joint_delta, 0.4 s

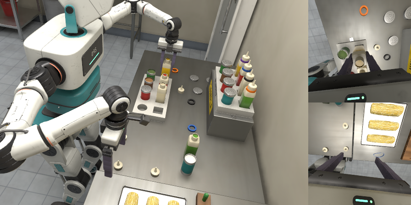R joints 108 76 -89 119 -77 103 -135, 360 -345 1057, 0 0 -100, 0 -100 0, 128. L joints 108 72 -106 108 -84 90 -52, 418 376 985, 0 0 -100, 100 6 0, 48. Torso joints 389. Base. Camera 526 -849 1780, -9 75 -66, 97 21 11

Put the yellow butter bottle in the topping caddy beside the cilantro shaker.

L493502499502497491500490
